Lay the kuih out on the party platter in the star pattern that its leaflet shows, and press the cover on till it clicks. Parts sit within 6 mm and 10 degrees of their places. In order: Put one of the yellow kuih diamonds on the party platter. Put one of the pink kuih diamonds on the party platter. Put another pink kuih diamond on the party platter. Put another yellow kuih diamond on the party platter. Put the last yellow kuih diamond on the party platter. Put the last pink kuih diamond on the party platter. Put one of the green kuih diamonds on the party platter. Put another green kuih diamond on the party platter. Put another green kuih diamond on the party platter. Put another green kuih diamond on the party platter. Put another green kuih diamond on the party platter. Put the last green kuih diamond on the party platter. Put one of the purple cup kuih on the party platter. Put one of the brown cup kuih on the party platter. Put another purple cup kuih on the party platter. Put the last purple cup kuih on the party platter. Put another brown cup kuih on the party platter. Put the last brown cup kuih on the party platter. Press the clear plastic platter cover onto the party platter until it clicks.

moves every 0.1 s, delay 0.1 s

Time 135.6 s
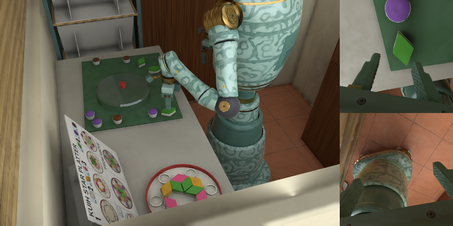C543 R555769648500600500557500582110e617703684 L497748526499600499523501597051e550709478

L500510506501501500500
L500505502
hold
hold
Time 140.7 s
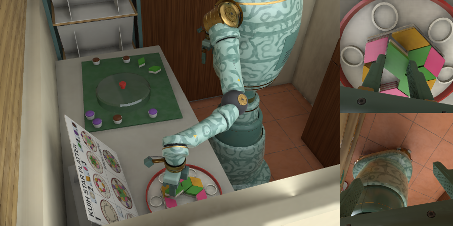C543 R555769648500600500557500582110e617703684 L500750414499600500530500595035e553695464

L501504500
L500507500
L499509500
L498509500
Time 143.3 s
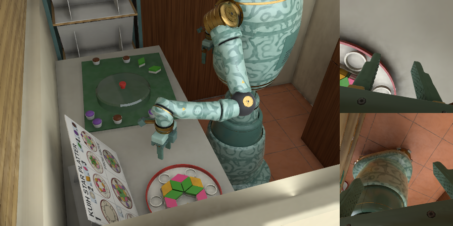C543 R555769648500600500557500582110e617703684 L490749465500600499552501585050e562702473

L489496555501509500500e489502498
L489496555501509500500e484501497
L489496555501509500500e479501496
L489496554501509500500e473501496
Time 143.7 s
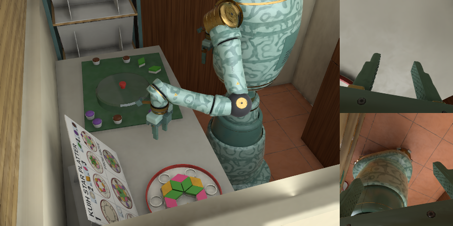C543 R555769648500600500557500582110e617703684 L486748486499600499561501579050e556703472

L489496555501509500500e467501497
L489496555501509500500e462501499
L489496555501509500500e457502502
L489496555501509500500e453502506
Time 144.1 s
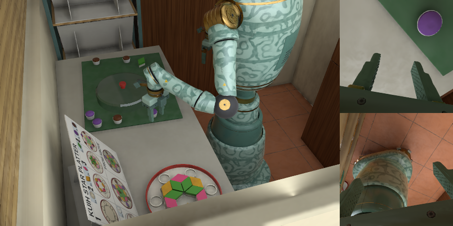C543 R555769648500600500557500582110e617703684 L482746513499600500573501569050e540704471

L489497555501510500500e451502512
L489497555501510500500e451503518
L489496555501509500500e452505525
L489496555501509500500e455507532
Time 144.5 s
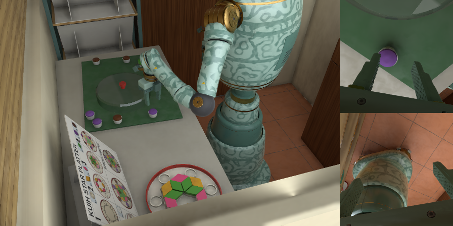C543 R555769648500600500557500582110e617703684 L477745536499600499581501558050e519705479

L489497555501509500500e460509539
L489497555501509500500e466510544
L489497555501509500500e467505545
L489497555501509500500e469501545
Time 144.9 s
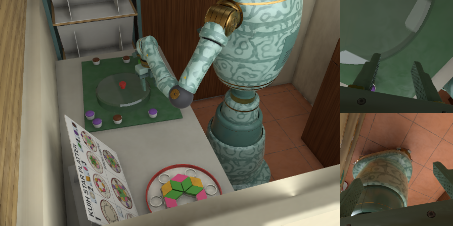C543 R555769648500600500557500582110e617703684 L474744557500600499588500548050e503708497

L489498555501509500500e474501548
L489498556501509501500e477498549
L489499555501508501500e482498551
L489499555501508501500e490500554
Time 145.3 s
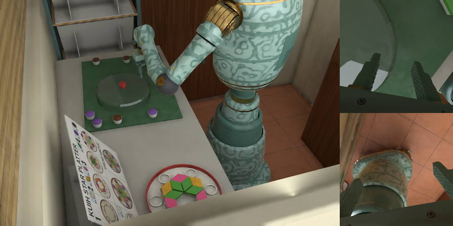C543 R555769648500600500557500582110e617703684 L469744580500600499593500536050e493707518

L490500555501508501500e496500556
L490500555500507501500e499497557
L490502555500507501500
L490503554501507501500
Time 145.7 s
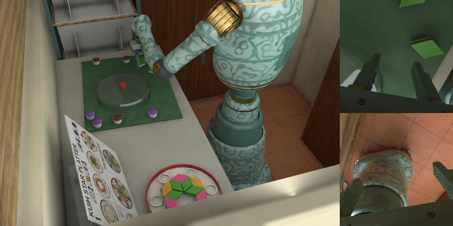C543 R555769648500600500557500582110e617703684 L464745607500600499597500524050e492706543

L490504548501506501500
L492505540501505501500
L495508525501503501500
L497510511
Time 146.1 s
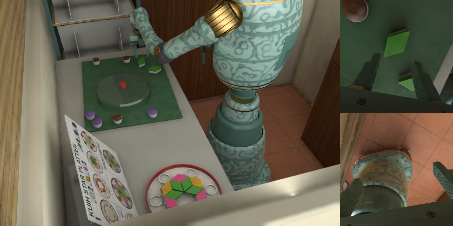C543 R555769648500600500557500582110e617703684 L462747623500600499598500518050e493699560

L498507503
hold
hold
hold
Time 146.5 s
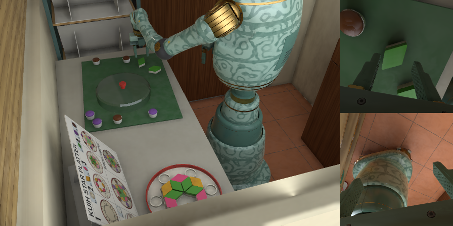C543 R555769648500600500557500582110e617703684 L461749625499600500598501517050e494699560

L499508497
L498516495
L498516496
L499511498
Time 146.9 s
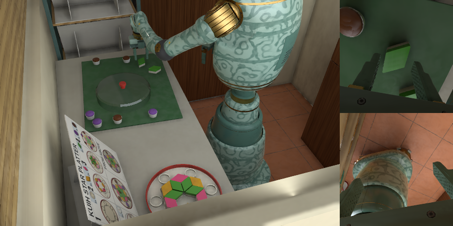C543 R555769648500600500557500582110e617703684 L460755624499600500599501517050e494700560

L500506499
hold
hold
L500500500500500500482
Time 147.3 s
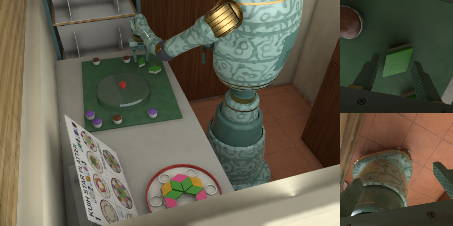C543 R555769648500600500557500582110e617703684 L460756623499600500598501517050e494701559

hold
hold
L501499500
L501497499
